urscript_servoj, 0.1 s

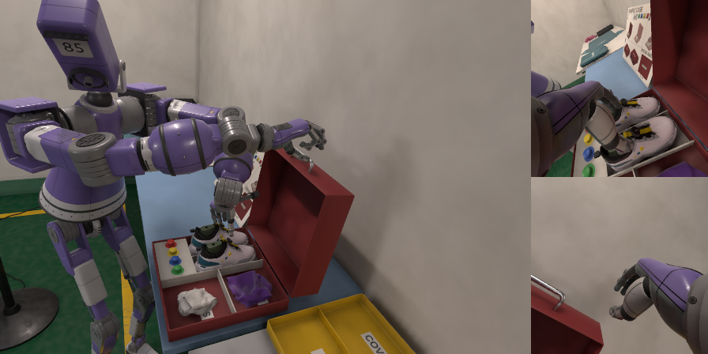R joints 113 9 -78 55 108 -19 -21, 683 149 511, 46 59 -67, 39 54 75, 30, tips 15 24 125, 24 70 125, 6 70 125, -10 40 66. L joints 111 20 -115 83 107 -103 -151, 434 149 171, 8 11 -99, 83 -56 0, 67, tips 15 -6 124, 21 -88 125, 4 -87 125, -12 -88 121. Torso joints 494. Base. Camera 961 -596 806, -43 79 -44, 85 52 10
servoj([1.9636, 0.1586, -1.3689, 0.9653, 1.8786, -0.3302, -0.3705]) # right
rq_move(174) # right
set_thumb([0.015, 0.024, 0.125]) # right
set_index([0.024, 0.070, 0.125]) # right
set_middle([0.006, 0.070, 0.125]) # right
set_ring([-0.010, 0.040, 0.066]) # right
servoj([1.9329, 0.3536, -2.0004, 1.4495, 1.8629, -1.8055, -2.6402]) # left
rq_move(78) # left
set_thumb([0.015, -0.006, 0.124]) # left
set_index([0.021, -0.088, 0.125]) # left
set_middle([0.004, -0.087, 0.125]) # left
set_ring([-0.012, -0.088, 0.121]) # left
set_torso([0.494])
set_base([0.000, 0.000, 0.0000])

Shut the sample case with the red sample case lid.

servoj([1.9224, 0.4387, -1.9830, 1.4880, 1.9180, -1.7875, -2.5238]) # left
rq_move(79) # left
set_middle([0.004, -0.088, 0.125]) # left
set_base([0.000, 0.000, 0.0002])
